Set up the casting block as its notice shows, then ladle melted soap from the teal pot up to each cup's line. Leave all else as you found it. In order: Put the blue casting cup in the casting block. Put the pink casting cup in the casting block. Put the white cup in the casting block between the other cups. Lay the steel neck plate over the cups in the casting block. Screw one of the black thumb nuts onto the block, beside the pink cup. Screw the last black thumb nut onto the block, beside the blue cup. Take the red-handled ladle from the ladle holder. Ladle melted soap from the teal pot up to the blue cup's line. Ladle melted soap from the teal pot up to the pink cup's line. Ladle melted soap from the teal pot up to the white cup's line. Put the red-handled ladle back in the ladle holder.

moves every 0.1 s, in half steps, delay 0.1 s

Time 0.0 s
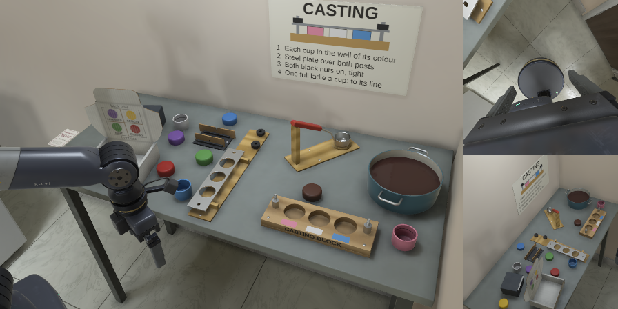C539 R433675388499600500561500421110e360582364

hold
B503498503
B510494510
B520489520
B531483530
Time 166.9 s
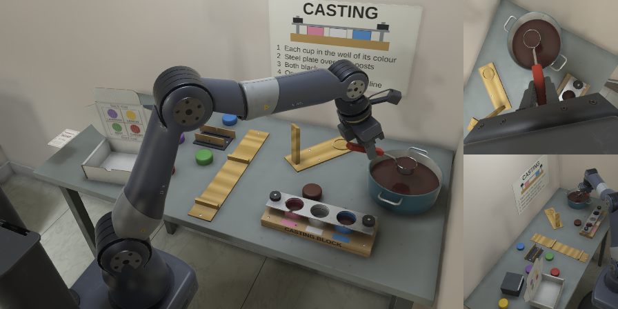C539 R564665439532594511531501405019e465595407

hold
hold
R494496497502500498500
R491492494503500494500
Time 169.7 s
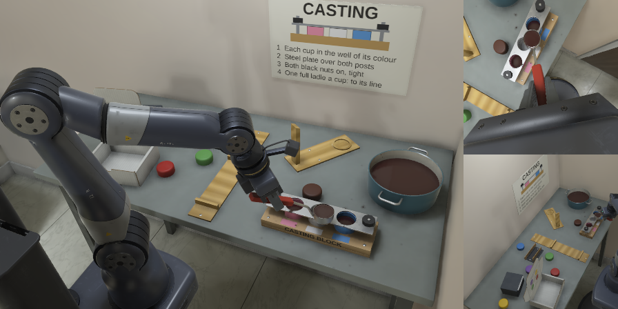C539 R505668406531595510530500405019e408582392

R500504500500500498500
hold
hold
hold
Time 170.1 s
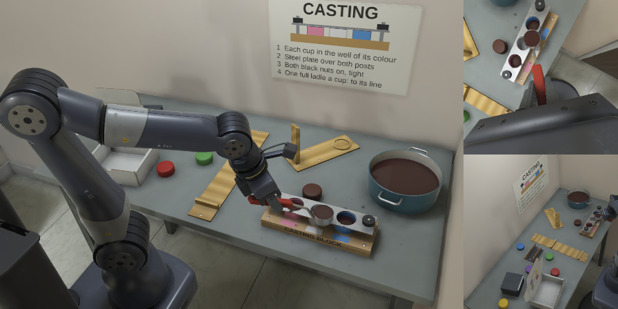C539 R505669406532594510530500405019e407582392

hold
hold
R502500498
hold
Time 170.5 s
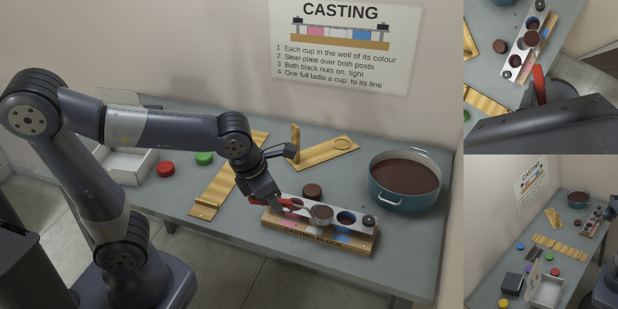C539 R505669406532594510530500405019e407582392

R502500500
hold
hold
hold
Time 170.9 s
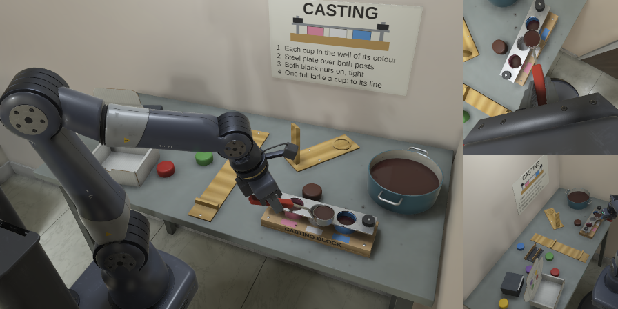C539 R505669406532594510530500405019e408582392

hold
hold
R502496500492496498500
R504492503482488499500
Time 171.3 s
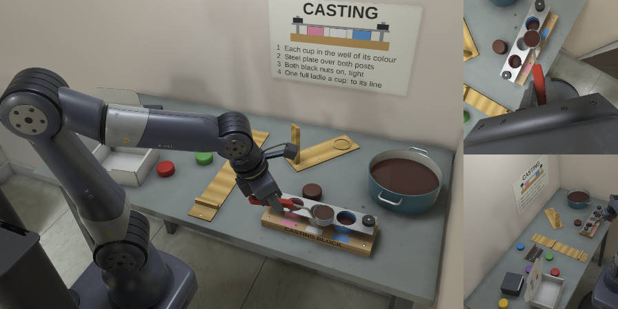C539 R505669406532594508531498405019e408582392

R507486507468480498500
R510482510456474498500
R511482516448470496500
R510484522444466495500
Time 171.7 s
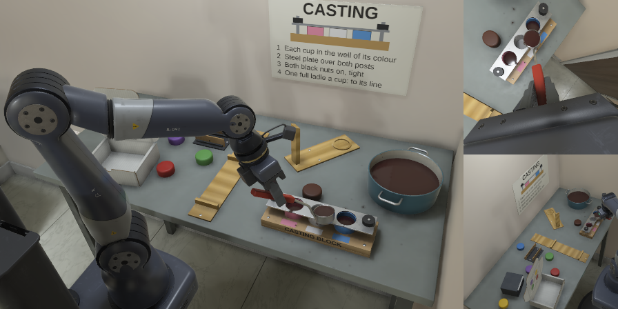C539 R507666408533594489545474415019e410582391

R509486526442466497500
R507488528442468497500
R505492529444468495500
R503494529448468496500
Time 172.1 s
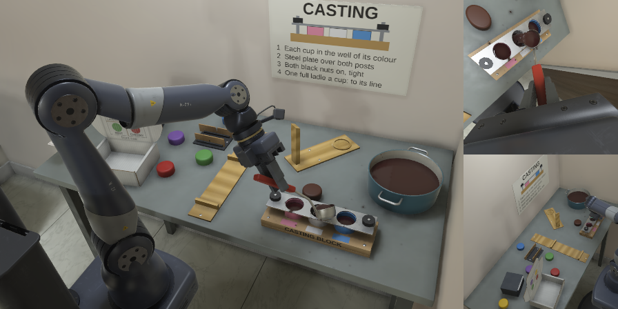C539 R508663414544579456563439453019e420582394

R501496529452472497500
R499500526454474497500
R497504524456474498500
R495504524458476498500
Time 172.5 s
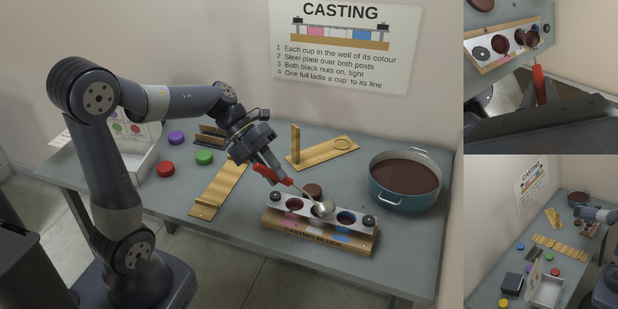C539 R508663420555561443568428487019e426582400

R494504521462478499500
R494506521462478499500
R493506517462478499500
R493506517464480499500
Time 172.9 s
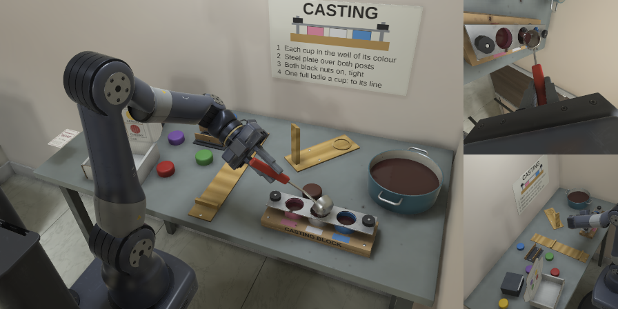C539 R507664425566542438566428521019e430584408

R493508515466480497500
R493508513466480497500
R494506511468482498500
R494504511468484498500
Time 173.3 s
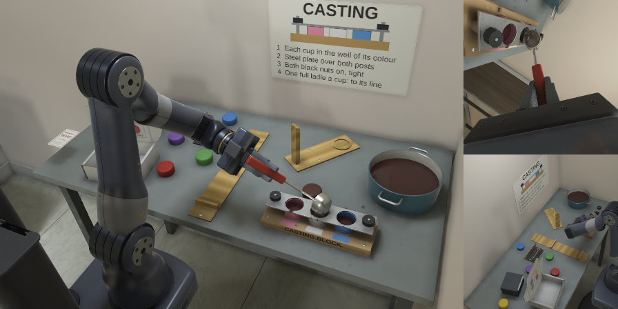C539 R505666428576525440560437549019e433586416

R492504509468482498500
R493506507472484499500
R495504503484490499500
hold
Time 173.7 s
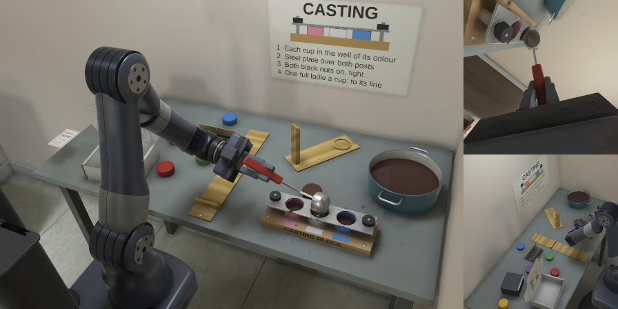C539 R504667430583511445552449569019e434588422

hold
hold
hold
hold
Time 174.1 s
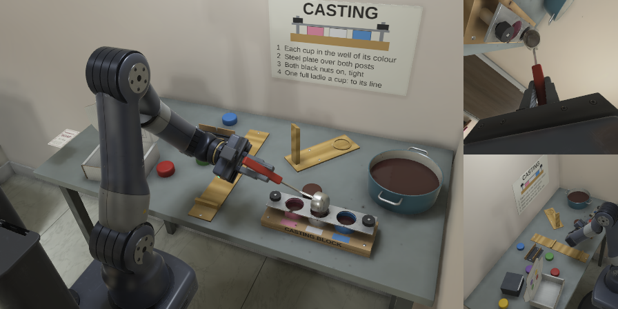C539 R504667430583511446551449569019e434588422

hold
hold
hold
R502490492512508502500
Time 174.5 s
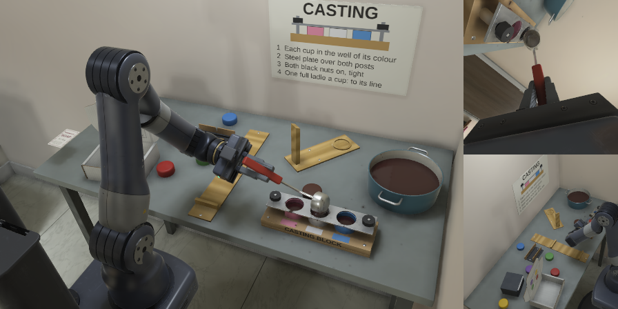C539 R504667430583511446551449569019e434588422

R505482485528516503500
R507476477544524504500
R507474475550528506500
R506474479544524504500
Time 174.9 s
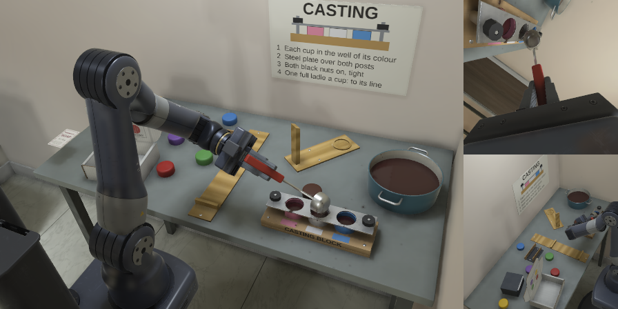C539 R505663427575527439561437547019e432585415

R506478489530516502500
R512478512520512500500
R521478537518510501500
R534488557528516503500
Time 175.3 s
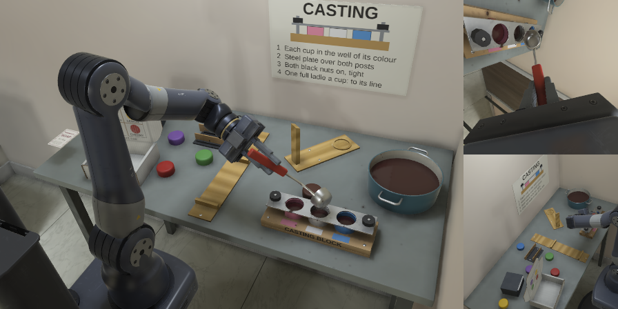C539 R507658427566542438567430524019e428583407

R544496570540522504500
R544502568548526505500
R539506562554528504500
R536510558556530505500
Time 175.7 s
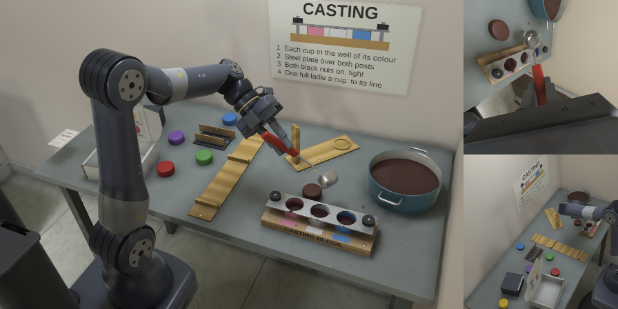C539 R517658443552566446571431484019e437586414

R533512553556530505500
R529514552556530505500
R526516554556530505500
R525520558556530505500
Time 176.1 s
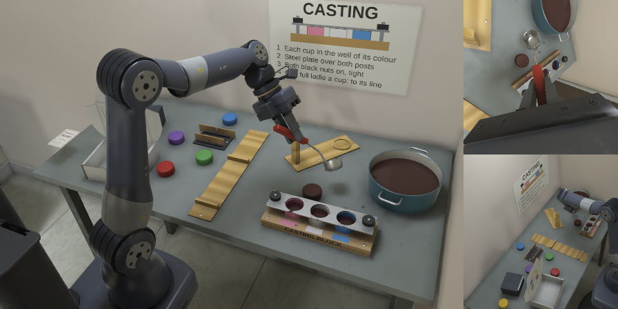C539 R523661454540585465566447447019e441587416

R525520562556530505500
R527522570556530505500
R528522579552528506500
R528526585546524505500
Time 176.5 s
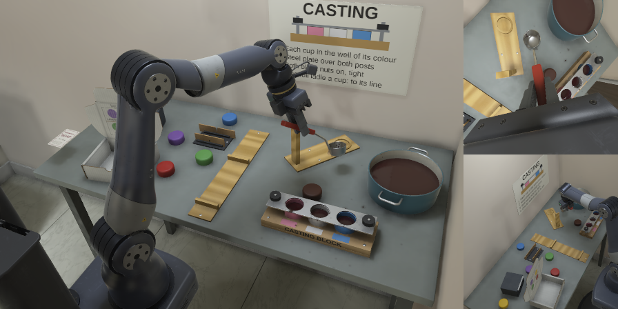C539 R529667471530595498549482414019e449590418

R530528587538520503500
R531534583524512501500
R529540571512506500500
R518542546
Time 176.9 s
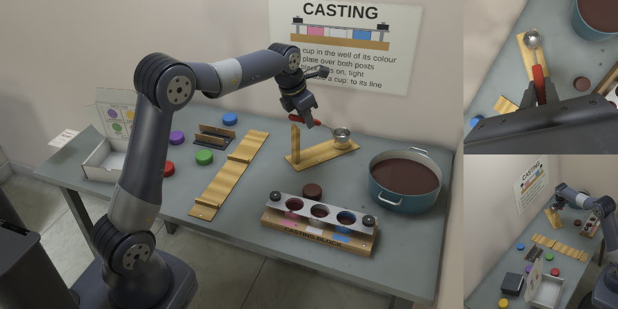C539 R536673487529595513539500408019e455595424

R506534520
R501524504
R498518498
R498512498
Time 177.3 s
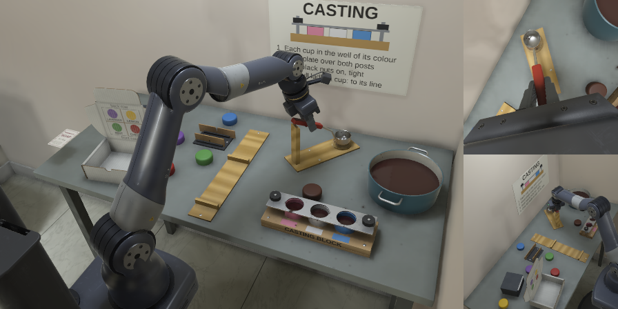C539 R537681491529595514539501408019e459599429

hold
R498500498
R498500498
hold
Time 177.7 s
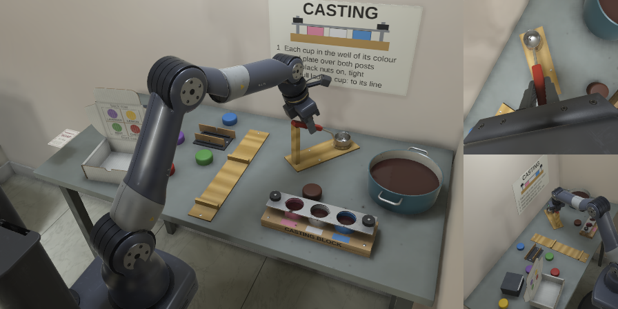C539 R537682491530594514539501408019e460600429

hold
R498500498500500500531
hold
hold
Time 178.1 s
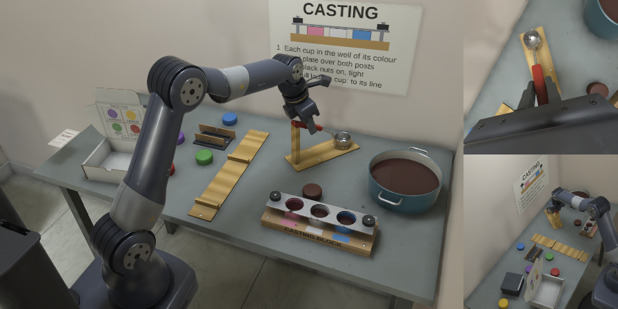C539 R537682491530595514539501408028e459600429

hold
hold
hold
hold
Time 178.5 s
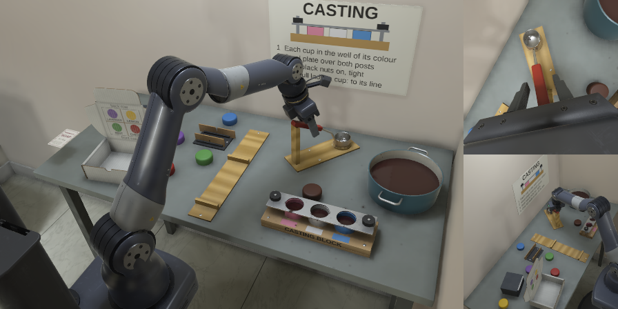C539 R537682491530595514539501408050e459599429

hold
hold
hold
R498498498
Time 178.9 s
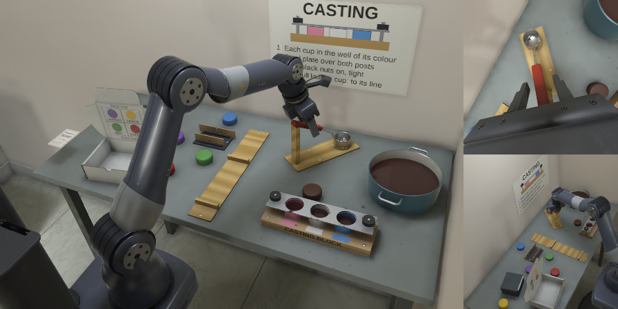C539 R537682491530595514539501408050e459599429

hold
hold
hold
R494482497
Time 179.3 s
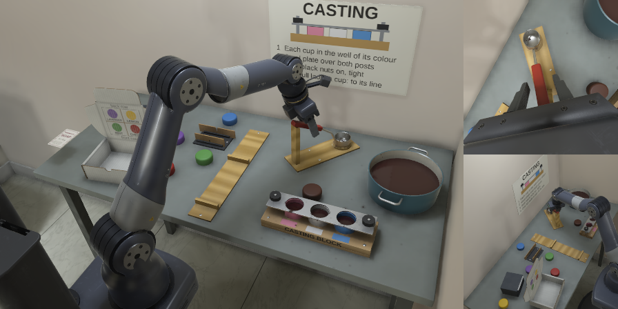C539 R537682491530595514539501408050e459599429

R489462494500500500540
R483442491500500500540
R483434491500500500540
R489430494500500500540
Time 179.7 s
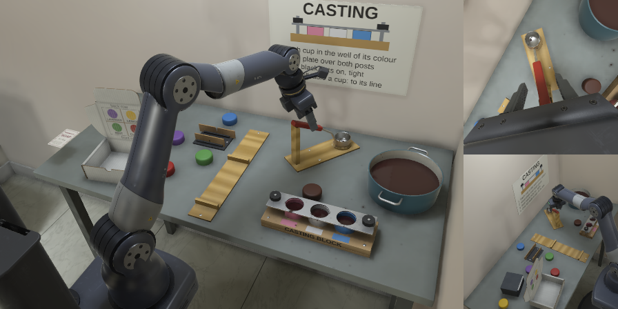C539 R534671490530595514539501408069e455596426

R494436497500500500540
R498454498500500500532
R498472498
R500486498
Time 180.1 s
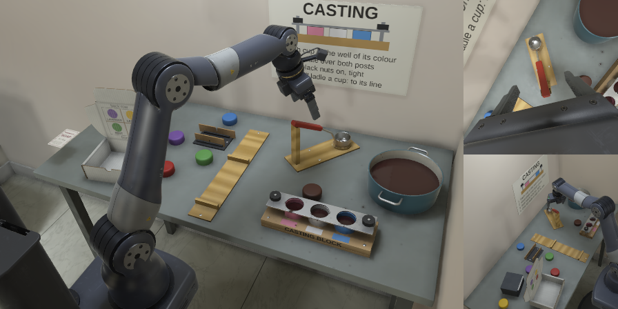C539 R534661489530595513539501408105e454595425

R500492500
R500496500
hold
hold
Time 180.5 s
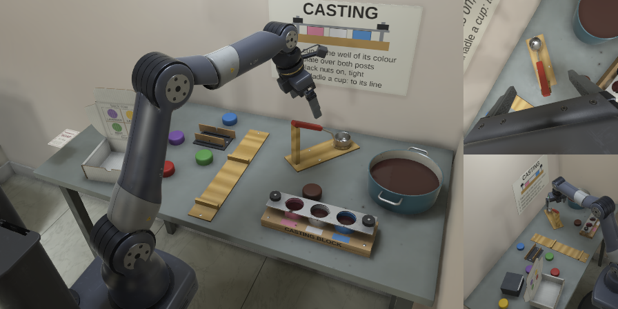C539 R534660490530595513539501408110e454595425

hold
hold
hold
R498498498
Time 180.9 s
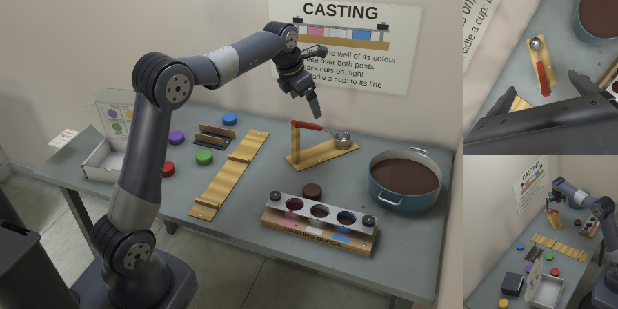C539 R534660490530595513539501408110e454595425

hold
hold
hold
hold
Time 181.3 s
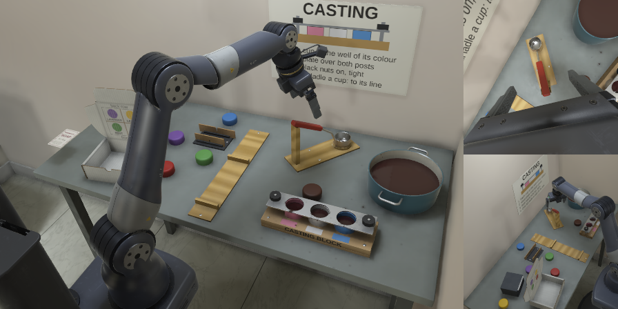C539 R534660490530595513539501408110e454595425

hold
hold
hold
hold
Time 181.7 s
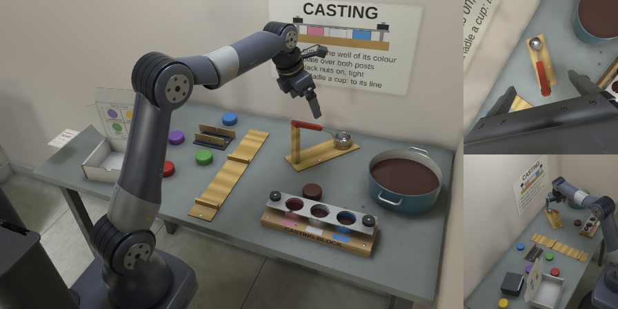C539 R534660490530595513539501408110e454595425

done
